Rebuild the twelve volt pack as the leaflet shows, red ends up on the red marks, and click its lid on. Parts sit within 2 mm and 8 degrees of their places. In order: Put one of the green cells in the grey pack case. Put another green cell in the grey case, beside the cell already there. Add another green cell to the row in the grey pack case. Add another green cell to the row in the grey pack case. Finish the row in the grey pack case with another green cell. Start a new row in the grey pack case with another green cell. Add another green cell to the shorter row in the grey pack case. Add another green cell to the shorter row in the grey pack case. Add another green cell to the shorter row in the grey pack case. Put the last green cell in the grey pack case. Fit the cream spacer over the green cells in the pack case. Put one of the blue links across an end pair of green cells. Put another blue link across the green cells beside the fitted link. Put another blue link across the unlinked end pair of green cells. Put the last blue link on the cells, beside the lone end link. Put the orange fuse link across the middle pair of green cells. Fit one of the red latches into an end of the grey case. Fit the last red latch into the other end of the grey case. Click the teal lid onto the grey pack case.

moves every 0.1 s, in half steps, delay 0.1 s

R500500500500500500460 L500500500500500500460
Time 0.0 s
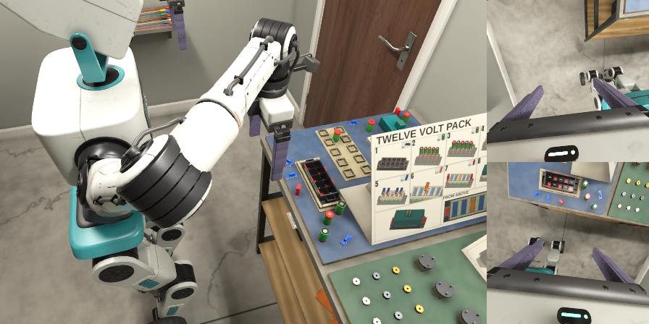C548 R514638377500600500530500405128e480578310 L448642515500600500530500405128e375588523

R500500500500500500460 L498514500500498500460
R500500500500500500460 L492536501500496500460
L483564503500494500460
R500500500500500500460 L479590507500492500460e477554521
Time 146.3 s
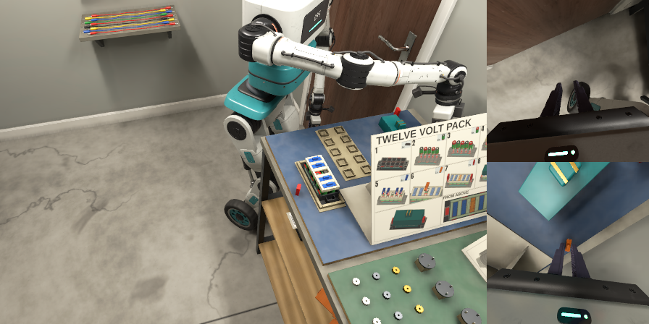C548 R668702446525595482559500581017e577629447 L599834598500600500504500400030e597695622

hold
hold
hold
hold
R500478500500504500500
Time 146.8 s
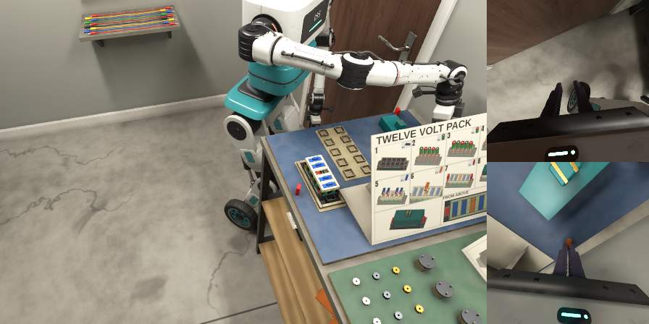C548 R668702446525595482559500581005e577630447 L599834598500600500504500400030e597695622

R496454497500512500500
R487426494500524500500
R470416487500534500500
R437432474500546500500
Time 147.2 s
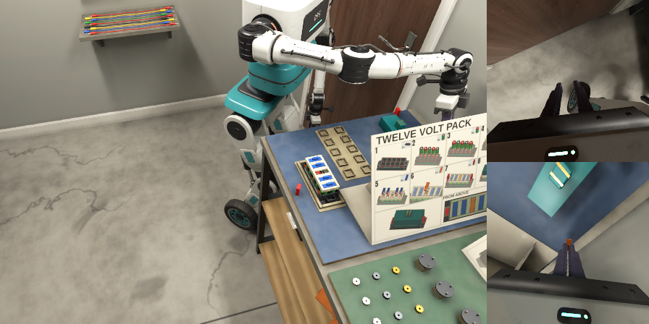C548 R666690445523595479569499572005e577625447 L599834598500600500504500400030e597695622

R407462463500554502500e453458440
R394486455502558502500e447466437
R391496457502562502500
R391500459502566502500
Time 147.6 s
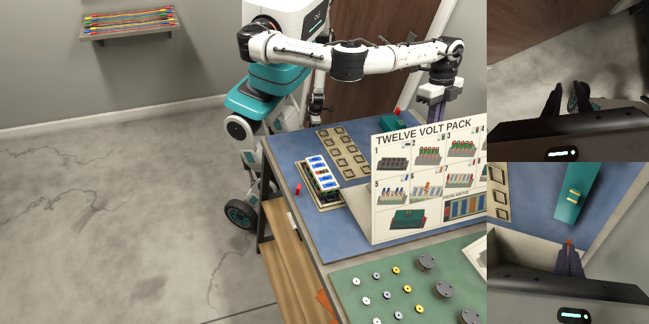C548 R647682437513595472592499539005e567616435 L599834598500600500504500400030e597695623

R391502459502568502500
R393502461501568504500
R394502463499568504500e451492464
R396500464500568502500e449492466
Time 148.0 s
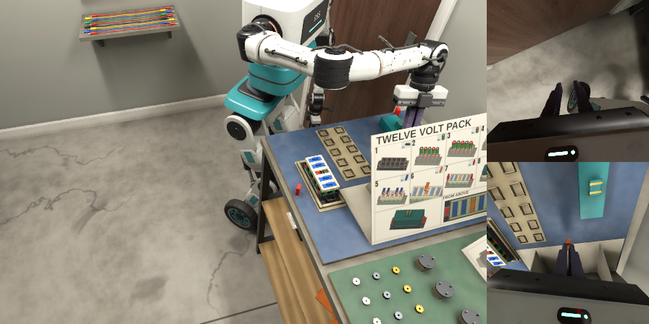C548 R623682429498595470600499490005e556614425 L599834598500600500504500400030e597695623

R396500466502568502500e441496464
R394502465502566502500
R394500463502566502500
R392500463502566502500
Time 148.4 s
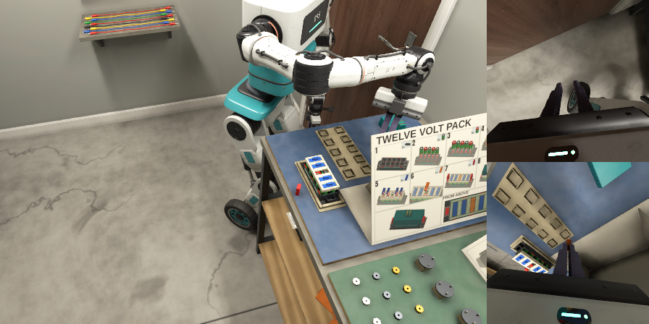C548 R601682422484595474583499444005e542613417 L599834598500600500504500400030e597695623

R390500465502564502500
R388500464502560502500
R388500462502554502500e404510479
R394504465502546502500e407508487
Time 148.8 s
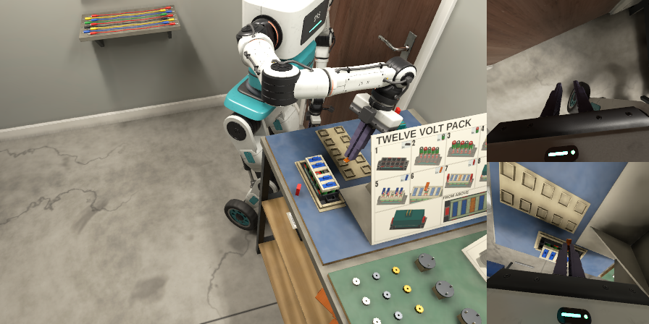C548 R577682414474596485549499413005e523615410 L599834598500600500504500400030e597695623

R410508470500536502500
R440518481500524502500
R471526489500512502500
R490520496500504502500
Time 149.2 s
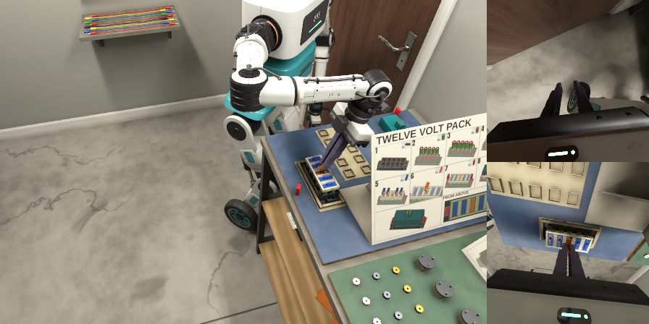C548 R560684409471595492527500404005e505618409 L599834598500600500504500400030e597695623

hold
hold
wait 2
R500502498
R500506498
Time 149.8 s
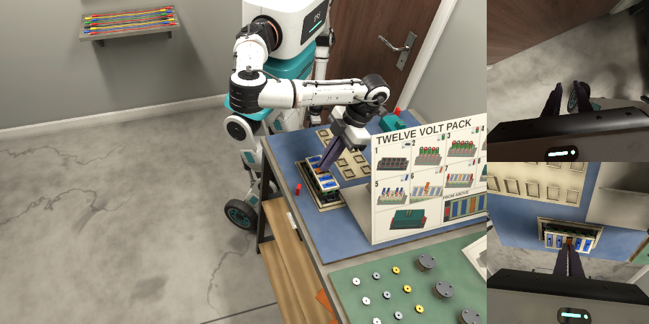C548 R560686409471595492526500403005e505619409 L599834598500600500504500400030e597695623

R500508500
R500508500
R500508500
R500508500
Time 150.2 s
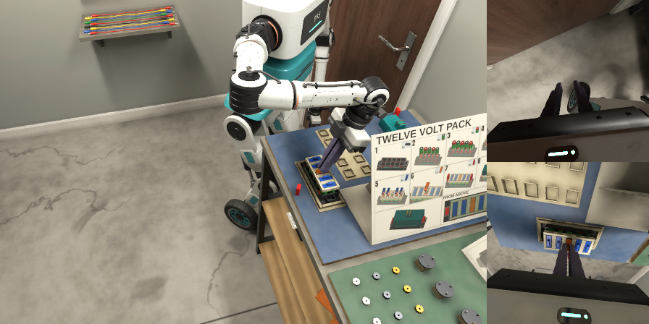C548 R560688409471595492526500403005e505620409 L599834598500600500504500400030e597695623

R500508500
R500506500
hold
hold
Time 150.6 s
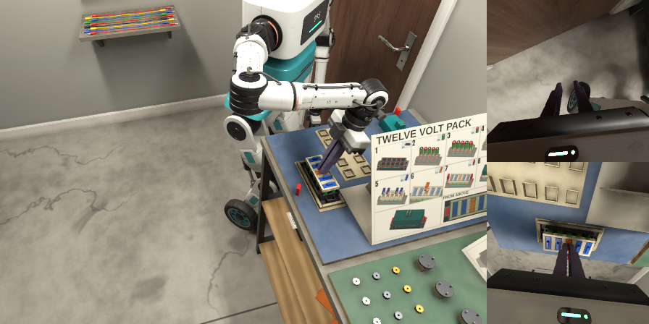C548 R560689409471595492526500403005e505620408 L599834598500600500504500400030e597695623

R500502500500500500510
R500502500500500500506
hold
R500500500
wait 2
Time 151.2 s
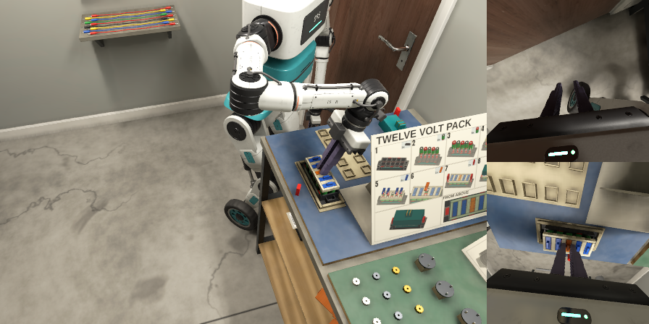C548 R560689409471595492526500403011e505620408 L599834598500600500504500400030e597695623

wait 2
R502480502
R509460509500502500500
R535462534503502496500
R563476561503504494519
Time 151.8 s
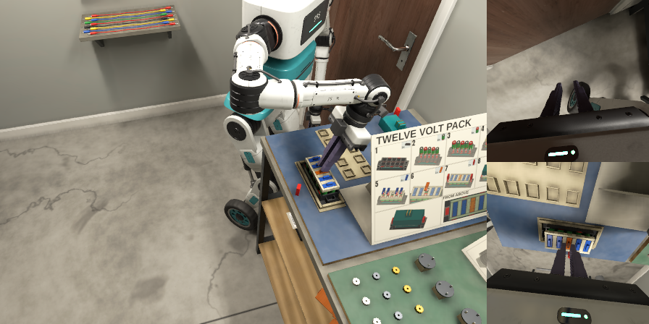C548 R561685410471595492526500403011e505619409 L599834598500600500504500400030e597695623

R581492577503504492500e574478507
R588502585502506488500e579480512
R592504587502506486500e580486517
R592506587504506485500e578490520
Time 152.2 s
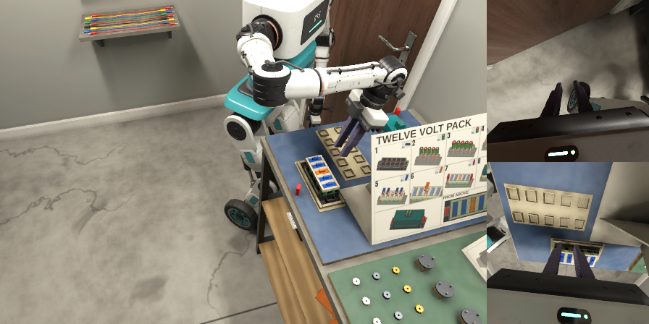C548 R579682427478597494522499402030e525614411 L599834598500600500504500400030e597695623

R592506587504506485500
R592504587504508485500
R594504588505508483500
R594504588505508483500
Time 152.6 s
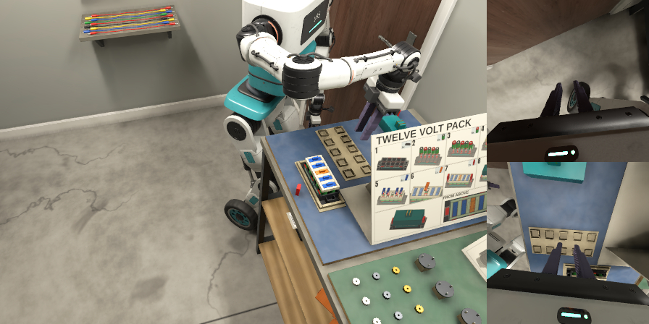C548 R597683443486599497518500402030e538613415 L599834598500600500504500400030e597695623

R594504586503506482500e570498541
R594506586503506482500e570496547
R594506586503508482500e569500553
R592504585502508484500e568504559
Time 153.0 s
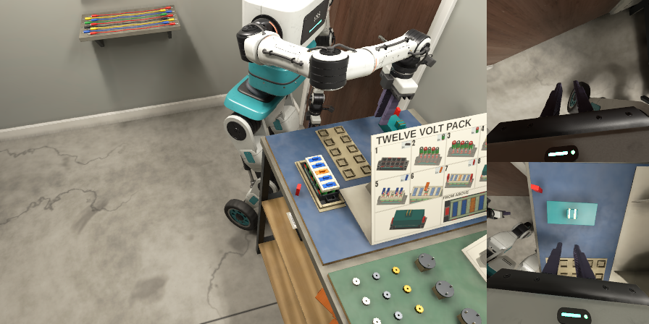C548 R618684462498600500513500401030e555613424 L599834598500600500504500400030e597695623

R592502585502506484500e565504565
R592504583502504484500e562506570
R584516574500504488500
R567528561500504490500
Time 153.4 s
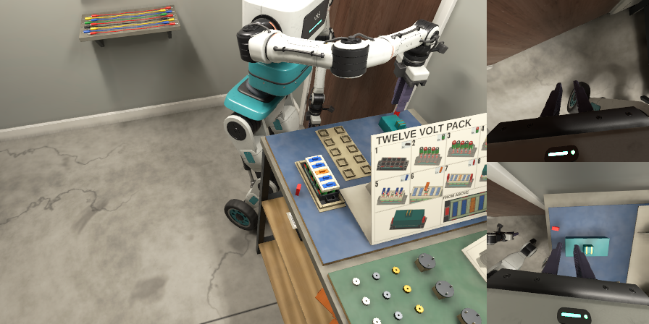C548 R638685480508600501508500400030e570614439 L599834598500600500504500400030e597695623

R543536537501502492500
R520536513501500494500
R508522499
hold
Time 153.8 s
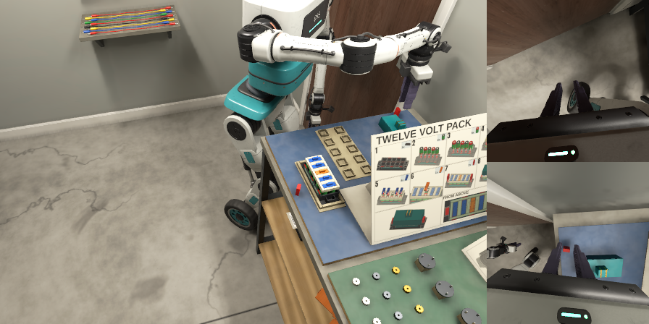C548 R648692489513599501506500400030e577619448 L599834598500600500504500400030e597695623

hold
R500500498
hold
R500500498
hold
R500500498
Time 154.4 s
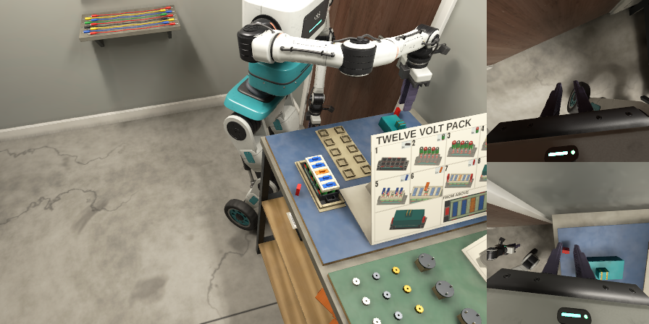C548 R648693489514599501506500400030e577619447 L599834598500600500504500400030e597695623

hold
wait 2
R495514503500502500500
R491528507
R491532505
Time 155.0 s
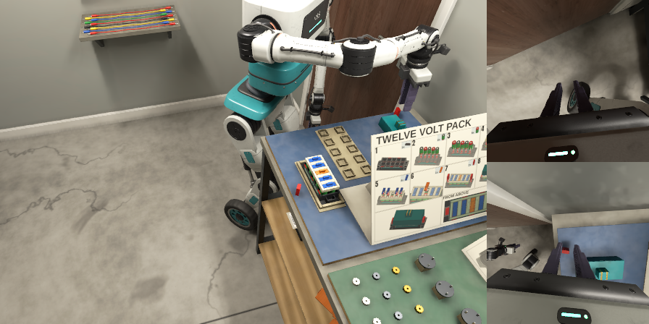C548 R648694489514599501506500400030e577620447 L599834598500600500504500400030e597695623

R496528501
R500518500e500504500
Re500494502
hold
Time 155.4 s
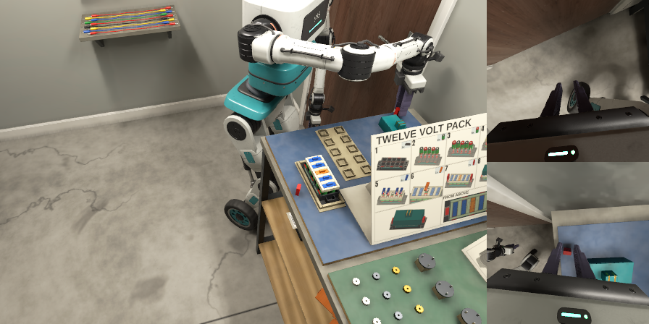C548 R647700490514599501505500400030e577622447 L599834598500600500504500400030e597695623

R500498500500500500470
hold
R500500500
hold
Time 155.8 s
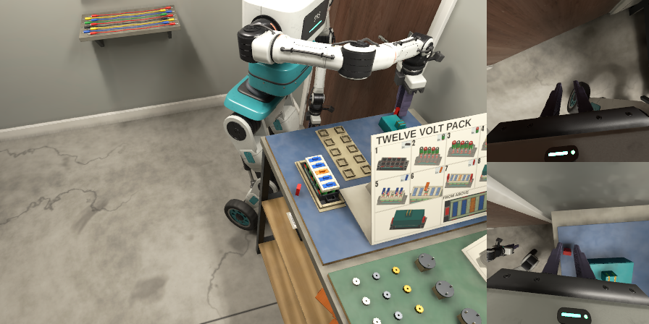C548 R647700490514599500505500400030e577622447 L599834598500600500504500400030e597695623

hold
hold
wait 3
R500480500
R500458500
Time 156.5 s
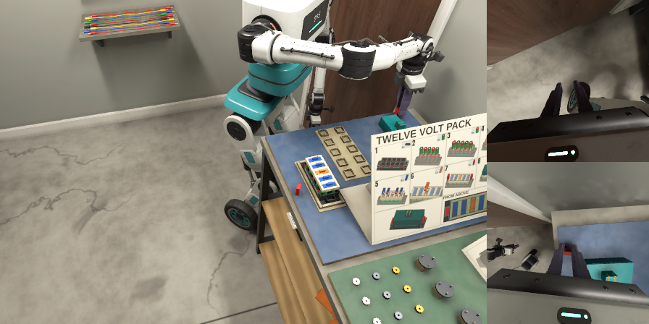C548 R647700490514599501505500400019e577622447 L599834598500600500504500400030e597695623

R498440500500498500500
R493432495500492500500
R467436479500480500500
R440448458500468500500
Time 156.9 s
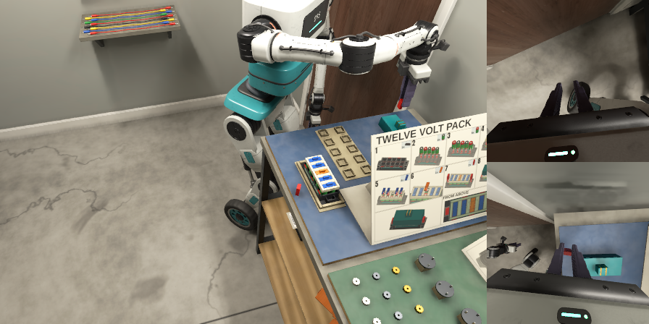C548 R646688489514599501508500400019e575616446 L599834598500600500504500400030e597695623

R418470443500460502500e434482419
R407488437500454502500e422494415
R405498435500448502500e416508418
R405500435499444504500e414514428
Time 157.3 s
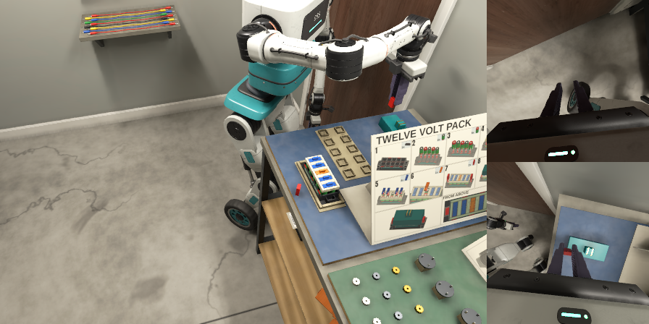C548 R630680479514599505536499407019e561613430 L599834598500600500504500400030e597695623

R405502437499442504500e411512437
R407502437500440502500e407514445
R407500437500440502500e406518453
R407500437499440504500e407520461
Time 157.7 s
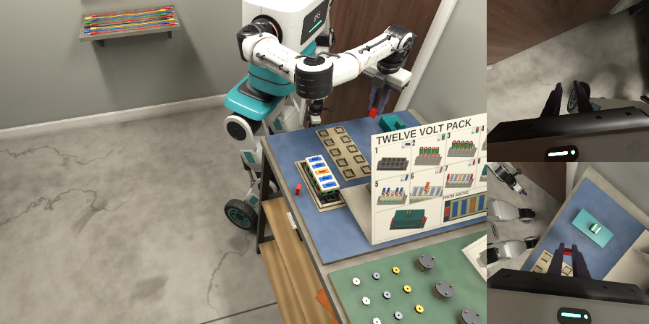C548 R610680465511599510571499430019e541616416 L599834598500600500504500400030e597695623

R407502437499438504500e406520469
R405502437500438502500e400518476
R405500435500442502500e399514484
R405498433500444502500
